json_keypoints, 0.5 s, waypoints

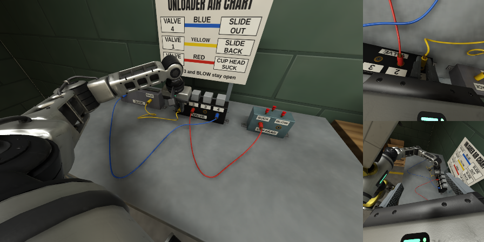R 335 -103 482, -7 89 -45, 87 28 41, 110. L 507 340 58, 29 7 -96, -25 97 -1, 13. Base. Head 35 39. Camera 110 49 387, 63 45 -63, 58 -82 0
{"right": {"points": [343.3, -210.0, 537.0, 279.1, -121.3, 455.5, 391.8, -85.4, 509.3]}, "left": {"points": [472.2, 331.9, 172.5, 502.6, 355.9, 57.7, 510.8, 323.9, 58.0]}, "base": [0.0, 0.0, 0.000], "head": [0.616, 0.687]}

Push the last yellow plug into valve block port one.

{"right": {"points": [343.2, -210.0, 537.0, 279.0, -121.4, 455.5, 391.7, -85.5, 509.4]}, "left": {"points": [486.5, 335.8, 171.7, 518.8, 353.7, 57.1, 523.8, 334.3, 57.2]}, "base": [-0.2, -0.1, 0.000]}
